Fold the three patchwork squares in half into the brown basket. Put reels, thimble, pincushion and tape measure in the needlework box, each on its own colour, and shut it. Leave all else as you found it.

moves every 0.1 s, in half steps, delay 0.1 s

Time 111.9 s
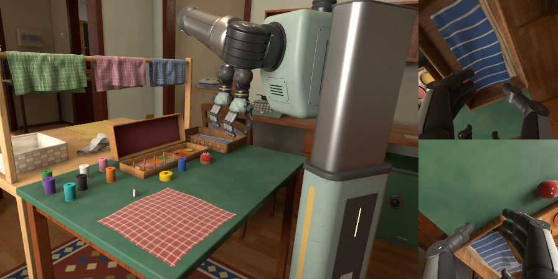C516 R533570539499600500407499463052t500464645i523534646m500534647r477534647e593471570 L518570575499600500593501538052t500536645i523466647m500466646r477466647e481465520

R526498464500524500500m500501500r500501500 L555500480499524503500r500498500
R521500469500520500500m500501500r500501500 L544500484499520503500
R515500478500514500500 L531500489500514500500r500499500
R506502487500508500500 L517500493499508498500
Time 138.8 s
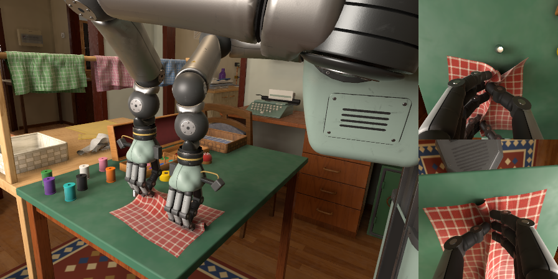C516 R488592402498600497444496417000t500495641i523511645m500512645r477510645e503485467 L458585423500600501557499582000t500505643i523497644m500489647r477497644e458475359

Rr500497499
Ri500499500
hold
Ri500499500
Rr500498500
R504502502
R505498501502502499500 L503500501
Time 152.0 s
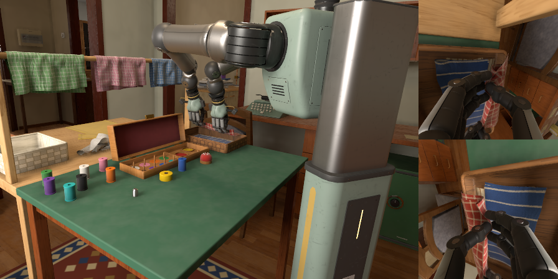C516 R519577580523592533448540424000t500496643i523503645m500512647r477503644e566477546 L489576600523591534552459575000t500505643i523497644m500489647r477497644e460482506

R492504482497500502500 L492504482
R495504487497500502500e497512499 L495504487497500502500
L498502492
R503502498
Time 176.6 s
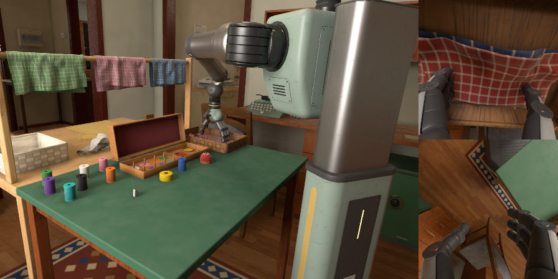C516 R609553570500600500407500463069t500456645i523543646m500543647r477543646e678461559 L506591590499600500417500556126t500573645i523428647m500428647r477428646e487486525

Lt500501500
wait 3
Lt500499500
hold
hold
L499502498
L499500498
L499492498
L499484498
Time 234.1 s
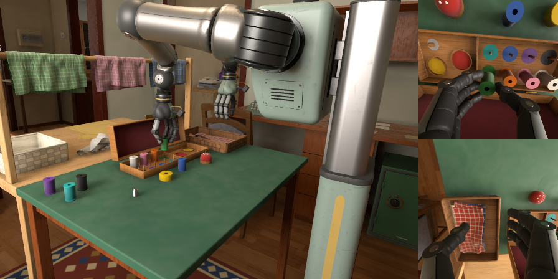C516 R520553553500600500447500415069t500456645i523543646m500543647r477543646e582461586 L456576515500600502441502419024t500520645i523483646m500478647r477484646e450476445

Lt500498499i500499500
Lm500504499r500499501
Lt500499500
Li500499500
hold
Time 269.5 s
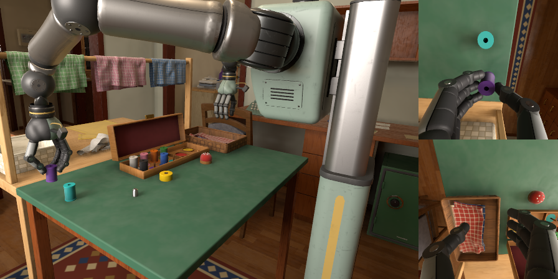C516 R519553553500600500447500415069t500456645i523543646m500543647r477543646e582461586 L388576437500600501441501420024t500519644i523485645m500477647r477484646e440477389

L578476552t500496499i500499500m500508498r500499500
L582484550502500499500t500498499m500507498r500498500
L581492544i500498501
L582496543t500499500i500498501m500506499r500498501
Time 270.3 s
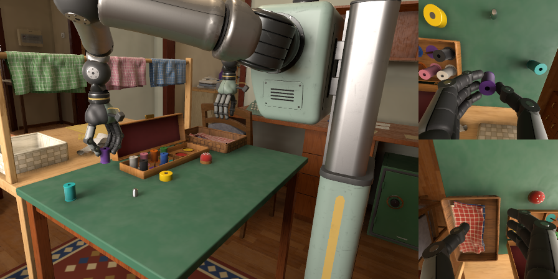C516 R519553553500600500447500415069t500456645i523543646m500543647r477543646e582462586 L421569458502600503441503420024t500520645i523483646m500478647r477482646e440473389

L573502555t500497499i500499500e497494550
L569502559499500498500r500499500
L567502563t500498499m500505499
L563504565i500499500r500498500
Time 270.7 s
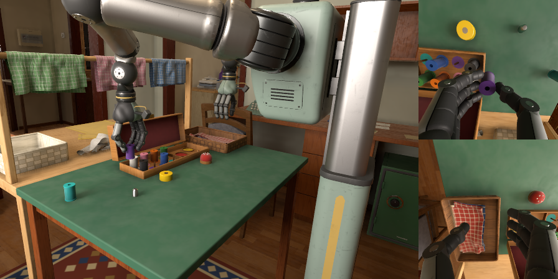C516 R519553553500600500447500415069t500456645i523543646m500543647r477543646e582462586 L437569470502600503441503420024t500520645i523483646m500478647r477482646e440472399

L558508564502500499500r500499500
L548512555t500496499m500507498r500501500
L536518542t500494499i500502500
L518524520t500493498m500508498r500502500e504506530
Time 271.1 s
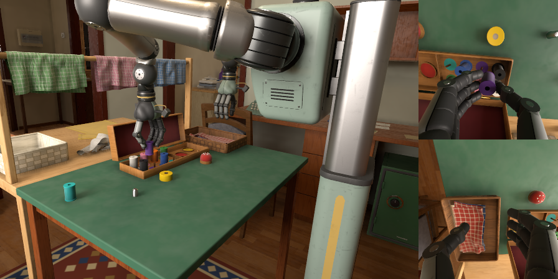C516 R520553553500600500447500415069t500456645i523543646m500543647r477543646e582461586 L450571485502600503441504420025t500521645i523482646m500478647r477482646e440475415

L506522506
L502520499t500496499m500506499
L501514497t500497499i500499500r500499500
L501508497t500498499m500506498
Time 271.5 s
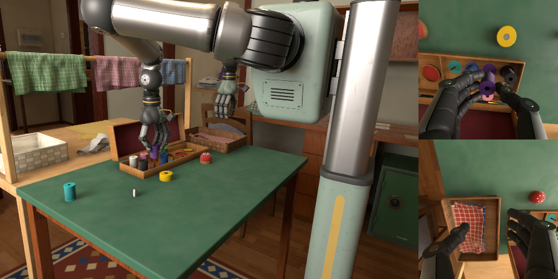C516 R520553553500600500447500415069t500456645i523543646m500543647r477543646e582461586 L451575487502600503441504419024t500520645i523484646m500478647r477483646e440476417

Li500498500m500505498r500498500
Lt500498499
hold
Lt500495499i500501500m500507499r500501500
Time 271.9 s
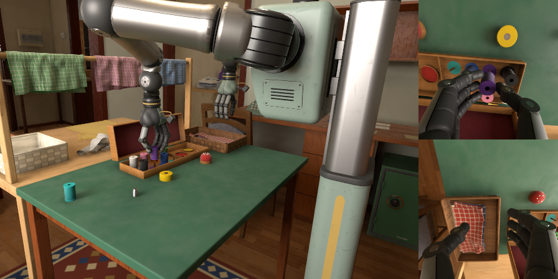C516 R520553553500600500447500415069t500456645i523543646m500543647r477543646e582461586 L451576487502600503441504420025t500521645i523482646m500478647r477481646e440476417

Lt500492498i500502499m500508498r500502499
L498500497i500503499r500503499
Li500502500
Lt500495498i500500501m500507498r500500501
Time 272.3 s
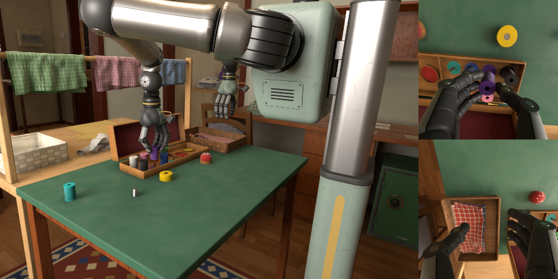C516 R520553553500600500447500415069t500456645i523543646m500543647r477543646e582461586 L451576487502600503441504420024t500520645i523484645m500478647r477483646e440476417

Lt500497499m500506498
Lt500498499i500498500r500498500
Lt500499500i500498500m500505499r500498500
L501504497
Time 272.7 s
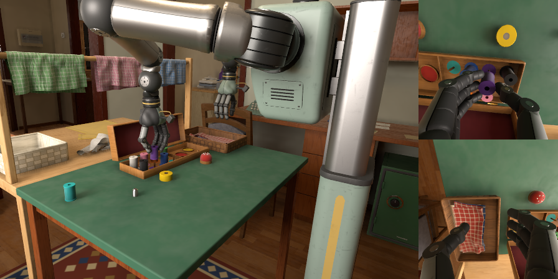C516 R520553553500600500447500415069t500456645i523543646m500543647r477543646e582461586 L451576487502600503441504420024t500520645i523483646m500478647r477482646e440476417

L502506496501500502500m500506498
L502508496t500496499m500507498
L502510496499500503500t500496499m500506499
L502514496m500505499
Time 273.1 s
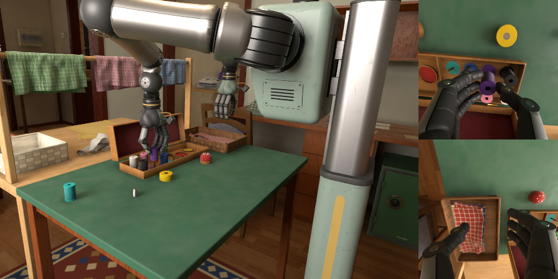C516 R520553553500600500447500415069t500456645i523543646m500543647r477543646e582461586 L451577487502600503441504420024t500521645i523482646m500479647r477481646e440477417

L501514497
L501514497t500497499
L502516499
L502516499t500498499m500504499
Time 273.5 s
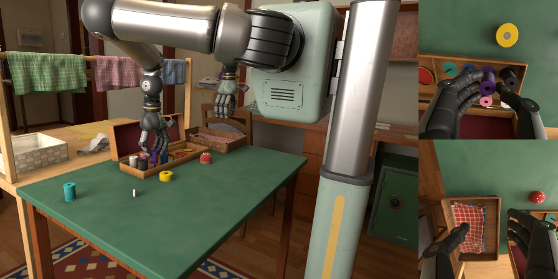C516 R520553553500600500447500415069t500456645i523543646m500543647r477543646e582461586 L451580486501600503441503420025t500521645i523482646m500478647r477481646e440478418

L502516499
L501514497
L501510497t500496499m500506498
Lt500495499i500501500r500501500
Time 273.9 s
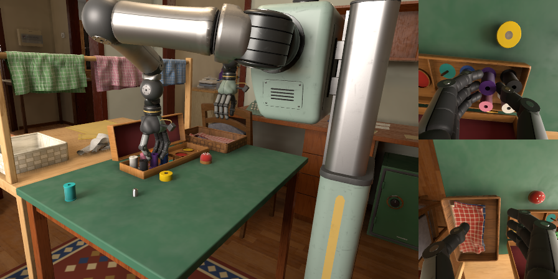C516 R520553553500600500447500415069t500456645i523543646m500543647r477543646e582461586 L451583486501600503441503420025t500521645i523482646m500479647r477481646e440480418

Lt500494498m500507498
hold
Lm500506499
L502502499t500497499m500504499
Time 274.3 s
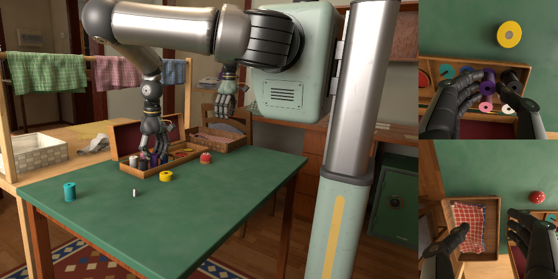C516 R520553553500600500447500415069t500456645i523543646m500543647r477543646e582461586 L451583486501600503441503420024t500520645i523483646m500478647r477482646e440481418

Lt500499500m500502500
Lt500501500i500499500m500500499r500499500
Lt500501500
Lt500501500i500498500m500500499r500498500
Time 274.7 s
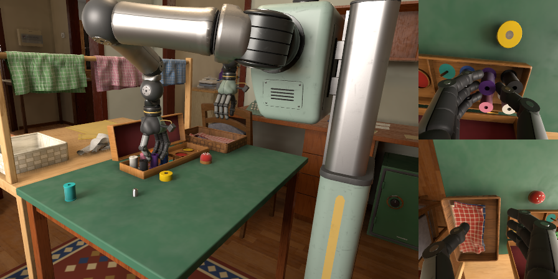C516 R520553553500600500447500415069t500456645i523543646m500543647r477543646e582461586 L451583487501600503441503420026t500521645i523483646m500477647r477482646e440481418

Lt500502500i500498500m500499500r500498500
Lt500502500i500498500m500498500r500498500
Li500498500
Lt500502500i500498500m500499500r500499500
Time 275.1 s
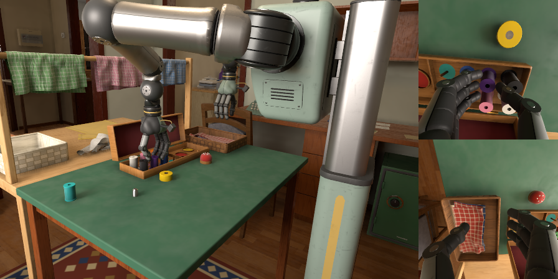C516 R520553553500600500447500415069t500456645i523543646m500543647r477543646e582461586 L451583487501600503441503420029t500523645i523480646m500476647r477480646e440481418

Lt500503500i500496500m500499500r500497500
Lr500497500
hold
Lt500502500
Lt500502500
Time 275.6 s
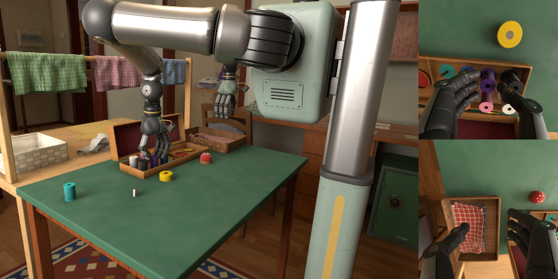C516 R520553553500600500447500415069t500456645i523543646m500543647r477543646e582461586 L451583487501600503441503420032t500525645i523477646m500475647r477477646e440481418

Lt500503500
hold
hold
L501502497
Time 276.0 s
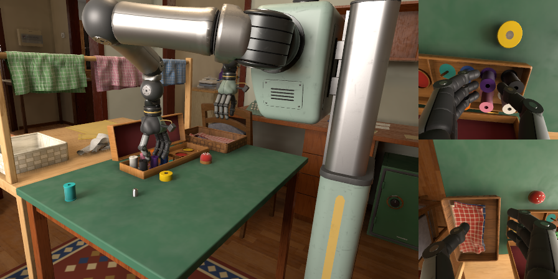C516 R520553553500600500447500415069t500456645i523543646m500543647r477543646e582461586 L451583487501600503441503420033t500526645i523476646m500475647r477476646e440481418

L501498497
L501492497
L501482497t500503500i500498500r500498500
L501474497t500501500
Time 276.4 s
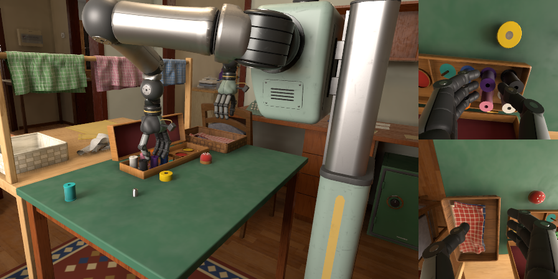C516 R519553553500600500447500415069t500456645i523543646m500543647r477543646e582461586 L451582487501600503441503420034t500527645i523476646m500475647r477476646e440479418

L494470490t500503500i500496500m500497500r500496500
L481466472498500501500t500503500i500496500m500496500r500496500
L467470450496500500500e499474462
L454476436496500500500t500504500i500495500m500495500r500495500e499474450
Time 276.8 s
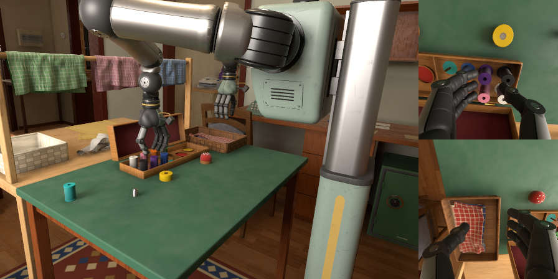C516 R520553553500600500447500415069t500456645i523543646m500543647r477543646e582461586 L450575484500600502441502420039t500529645i523473646m500473647r477473646e440476415

L449488428e499482438
L446494427498500501500t500503500
L446498430
L446500430
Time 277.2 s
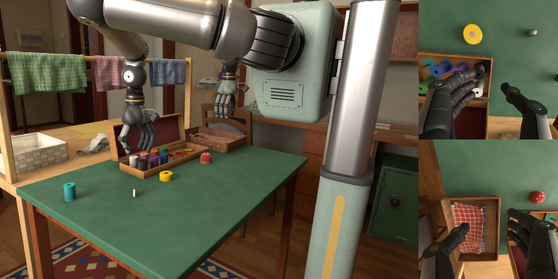C516 R520553553500600500447500415069t500456645i523543646m500543647r477543646e582461586 L439572470500600500441500420047t500533645i523468646m500468647r477468646e439473401

L445500428
L446500430
L446502430e509496448
L447502432
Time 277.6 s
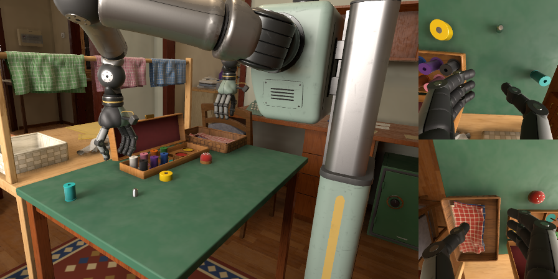C516 R519553553500600500447500415069t500456645i523543646m500543647r477543646e582461586 L426571454500600500441500420048t500533645i523468646m500468647r477468646e441474387

L446502430
L445502425501500502500
L446504427
L450506434
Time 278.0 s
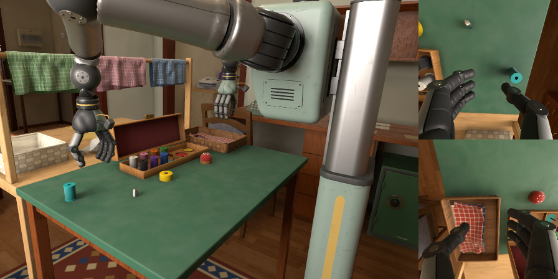C516 R519553553500600500447500415069t500456645i523543646m500543647r477543646e582461586 L414572439500600500441500420048t500533645i523468646m500468647r477468646e443474376

L460508447e505500485
L473510465e502496496
L484514484
L494518494
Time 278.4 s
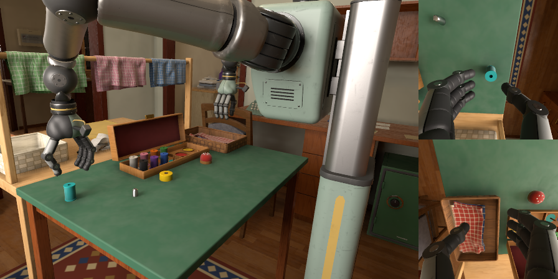C516 R519553553500600500447500415069t500456645i523543646m500543647r477543646e582461586 L405573427500600500441500420048t500534645i523468646m500468647r477468646e445475371

L499514498
L502508499
hold
hold
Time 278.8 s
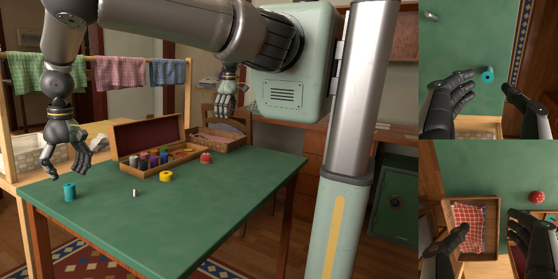C516 R519553553500600500447500415069t500456645i523543646m500543647r477543646e582461586 L404576426500600500441500420048t500534645i523468646m500468647r477468646e445476371

hold
hold
L501500502
L502500503
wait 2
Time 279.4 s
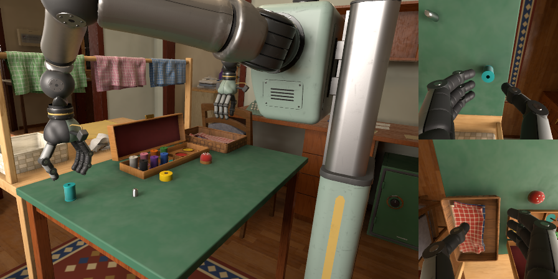C516 R519553553500600500447500415069t500456645i523543646m500543647r477543646e582461586 L404576427500600500441500420048t500534645i523468646m500468647r477468646e445476372

hold
L503510498
L503522498t500499500i500501500m500502499r500501500
L502532496t500497499
L501536497t500499500m500502500
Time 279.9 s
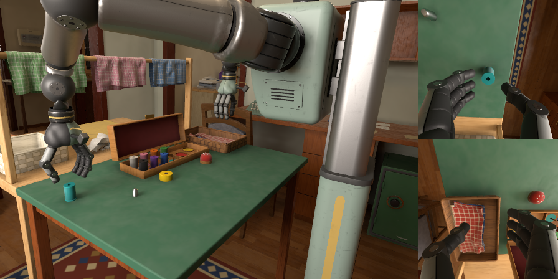C516 R519553553500600500447500415069t500456645i523543646m500543647r477543646e582461586 L404579427500600500441500420047t500533645i523468646m500469647r477468646e444477372

L502534499t500499500m500500501
L502528499t500496500i500502500m500502500r500502500
L502520499t500499500i500501500r500501500
L502512499m500501500
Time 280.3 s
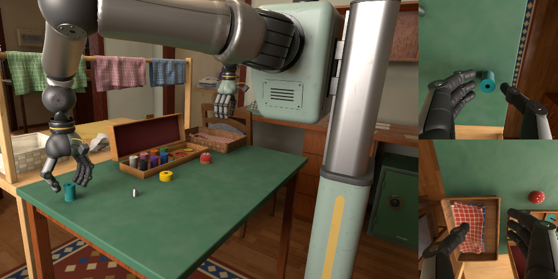C516 R519553553500600500447500415069t500456645i523543646m500543647r477543646e582461586 L404585426500600500441500420043t500531645i523469646m500470647r477469646e444480373

Lt500496500i500502500m500503500r500502500
L503502501t500499500i500501500m500501500r500501500
Lt500498500m500501500
Lt500501500i500501500r500501500
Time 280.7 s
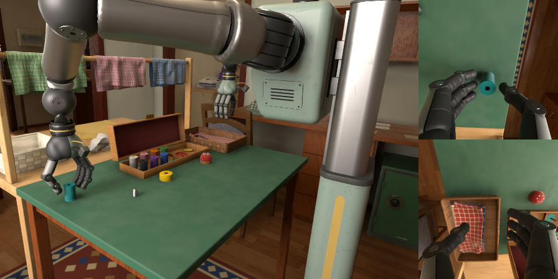C516 R519553553500600500447500415069t500456645i523543646m500543647r477543646e582461586 L404586427500600500441500420039t500529645i523471646m500472647r477471646e443481373

L502500499t500499500m500502500
Lt500496500i500505500m500504500r500505500
Lm500504500
Li500505500r500505500
Lt500497500i500501500r500501500
Lt500499500
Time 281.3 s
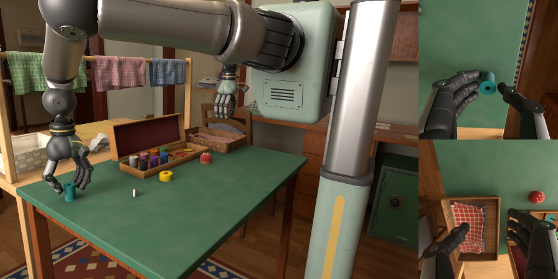C516 R519553553500600500447500415069t500456645i523543646m500543647r477543646e582461586 L404586427500600500441500420031t500525645i523476646m500476647r477476646e443481373

Lt500499500i500501500m500501500r500501500
Lt500495499i500503500m500503500r500503500
Lt500498500
Lt500496500i500504500m500504500r500504500
Lt500499500i500501500m500501500r500501500
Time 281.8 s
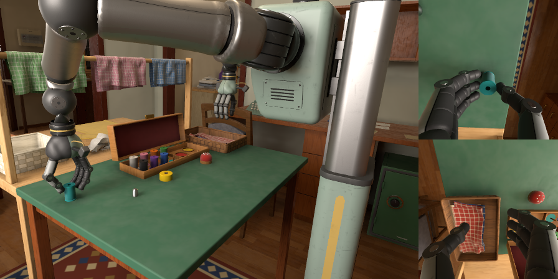C516 R519553553500600500447500415069t500456645i523543646m500543647r477543646e582461586 L404586427500600500441500420026t500522644i523478646m500478647r477478646e443481373

Lt500495499i500501500m500503499r500501500
Lt500492497i500503499m500505498r500503499
Lt500491497
Lt500491497i500504499m500508498r500504499
Lt500493498m500509498
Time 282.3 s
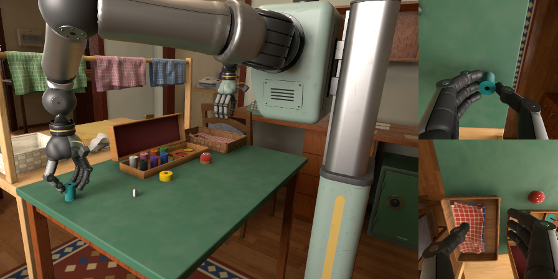C516 R519553553500600500447500415069t500456645i523543646m500543647r477543646e582461586 L404586426500600500441500420024t500519644i523481646m500478647r477481646e443481373

Lm500510497
Li500502499m500511497r500502499
Li500502500r500502500
L502500499r500501500
L502492499
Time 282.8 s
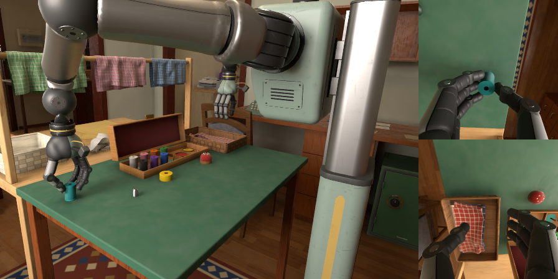C516 R519553553500600500447500415069t500456645i523543646m500543647r477543646e582461586 L404586427500600500441500420023t500518644i523485645m500477647r477485645e443481373

L502480499
L502468499
L505460501
L515460514
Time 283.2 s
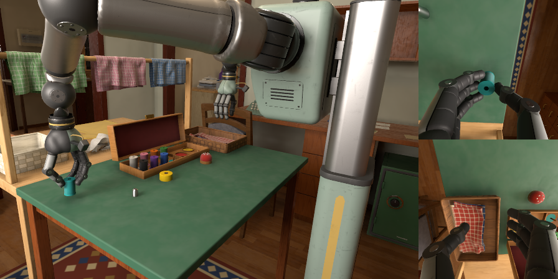C516 R519553553500600500447500415069t500456645i523543646m500543647r477543646e582461586 L404581426500600500441500420023t500518644i523485645m500478647r477485645e444479372

L528464532501500497500
L545468555502500496500e495476524
L560472572502500496500
L566480575
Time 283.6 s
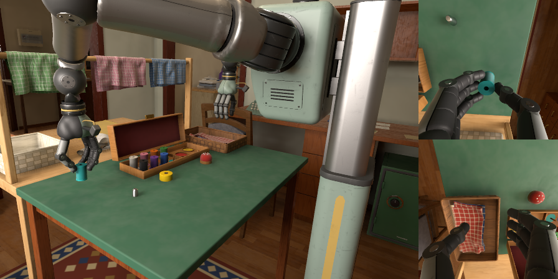C516 R519553553500600500447500415069t500456645i523543646m500543647r477543646e582461586 L411573435501600502441502419023t500518644i523485645m500478647r477485645e444475373

L563488570502500499500
L561492566
L559492565
L560494567e490490554
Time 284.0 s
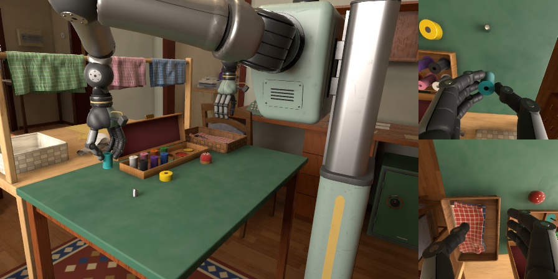C516 R519553553500600500447500415069t500456645i523543646m500543647r477543646e582461586 L425570451502600502441503419023t500518644i523485645m500478647r477485645e442474381

L560496567e492486562
L560498567
L557498566
L556500569
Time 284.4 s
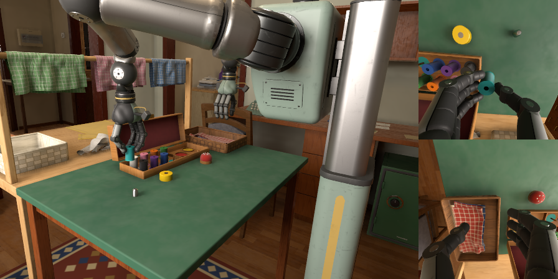C516 R519553553500600500447500415069t500456645i523543646m500543647r477543646e582461586 L437569466502600502441503419023t500518644i523485645m500478647r477485645e440472394

L554502570
L555502572501500497500
L554502570e509494580
L554500570e519472584
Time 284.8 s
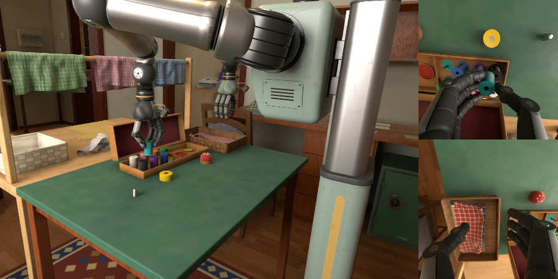C516 R519553553500600500447500415069t500456645i523543646m500543647r477543646e582461586 L450569484503600502441504419023t500518644i523485645m500478647r477485645e440472414

L553502568e522476582
L552502569
L549504569
L541506559
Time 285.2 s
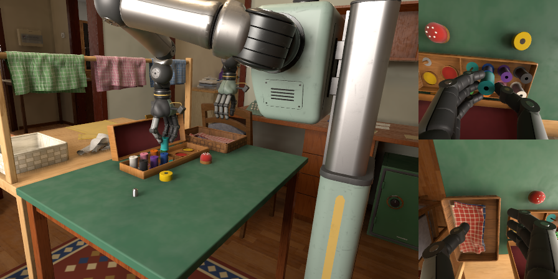C516 R520553553500600500447500415069t500456645i523543646m500543647r477543646e582461586 L461570500503600502441504419023t500518644i523485645m500478647r477485645e445470431

L534510547
L521516529
L510522510
L502522499
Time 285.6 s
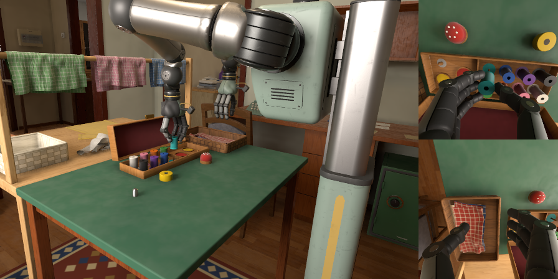C516 R520553553500600500447500415069t500456645i523543646m500543647r477543646e582461586 L466572507503600502441504419023t500518644i523485645m500478647r477485645e448472438

L501518497
L501510497
hold
L501502497
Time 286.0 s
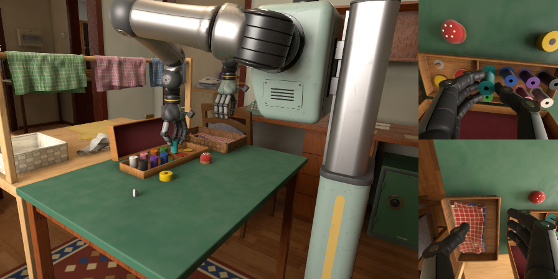C516 R519553553500600500447500415069t500456645i523543646m500543647r477543646e582461586 L466575507503600503441504419023t500518644i523485645m500478647r477485645e448474439

hold
Lt500494499m500512497
hold
hold
L500500496m500510497
